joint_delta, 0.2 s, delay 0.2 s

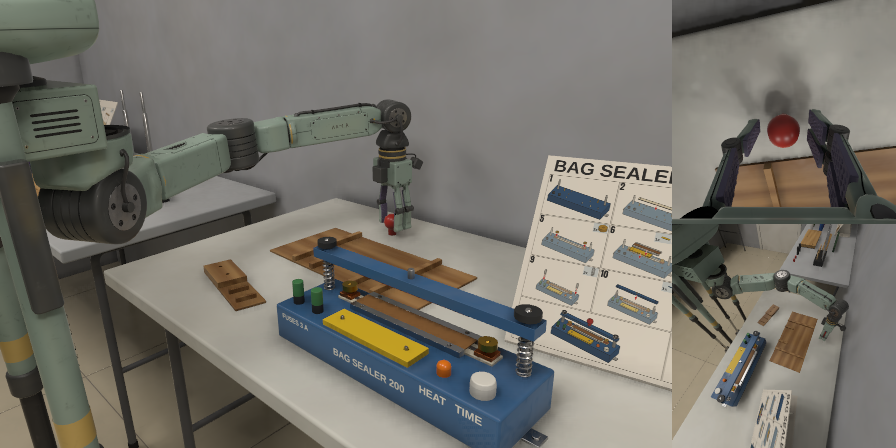R joints -28 93 88 55 -91 -94 164, 895 9 38, 0 0 -100, -18 -98 0, 61. Torso joints 603. Base. Camera -24 -796 462, 64 70 -33, 73 -68 -4

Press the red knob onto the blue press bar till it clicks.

R500499500500501500501467 B500500500
